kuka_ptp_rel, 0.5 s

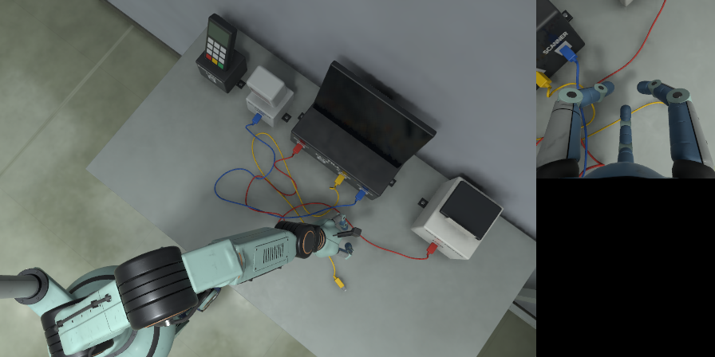R joints 30 34 106 121 -9 12, 504 -341 90, 36 -39 -85, -92 -33 -23, 39, tips 0 -27 146, 24 14 146, -24 14 146. Torso joints 308. Base. Camera 375 -227 1199, 12 12 -99, 61 -79 -2

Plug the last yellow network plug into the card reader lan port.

PTP_REL {A1 -8.66, A2 7.29, A3 -9.52, A4 -0.22, A5 -35.17, A6 4.39}
